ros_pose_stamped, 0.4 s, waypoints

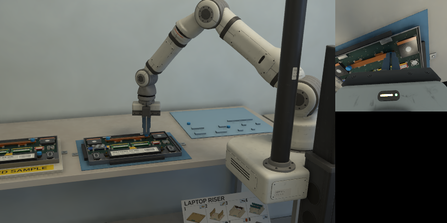R 510 391 865, 0 1 -100, -26 -97 -1, 4. Base. Camera -994 756 1430, 91 -28 -30, -28 -96 1
pose: {position: {x: 0.5099, y: 0.3911, z: 0.8651}, orientation: {x: -0.991, y: 0.132, z: 0.000, w: 0.003}}
gripper: {position: 0.0039}
base: {forward: 0.0000, left: 0.0000, turn_left: 0.000}

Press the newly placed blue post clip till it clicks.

pose: {position: {x: 0.5253, y: 0.3660, z: 0.8886}, orientation: {x: -0.989, y: 0.146, z: 0.003, w: 0.001}}
gripper: {position: 0.0226}
base: {forward: 0.0001, left: 0.0000, turn_left: 0.000}
